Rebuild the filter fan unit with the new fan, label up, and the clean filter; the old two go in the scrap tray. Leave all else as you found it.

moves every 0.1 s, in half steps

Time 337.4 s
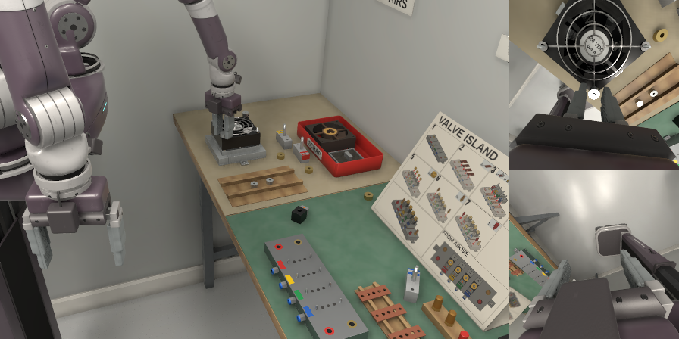C533 R441625385500600500400500493094e422504403 L482675568500600500587500451029e453557550

L497500500500384500500
L496500498500384500500
L496498498500384500500
L497498500500384500500
L500498500500382500500
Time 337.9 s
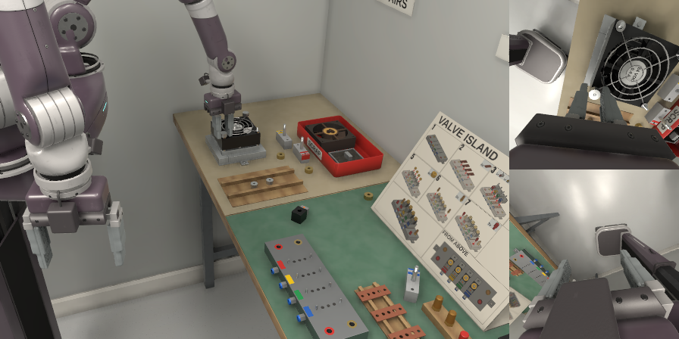C533 R441625385500600500400500493094e422504403 L481675568500600500582500557026e453557550

L500498500500382500500
L497498500499384498500
L497498500499384498500
Re502500499 L497498500500384500500e495504496
L499498498500384500500
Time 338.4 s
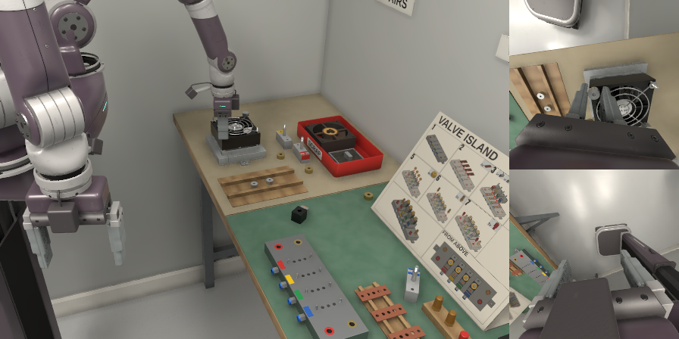C533 R441625385500600500400500493094e422504403 L482675568500600500485499599026e453557550

L499498498499384498500
L498498501499384498500
L498498501500384500500
L497498500500384500500
L497498500499384498500
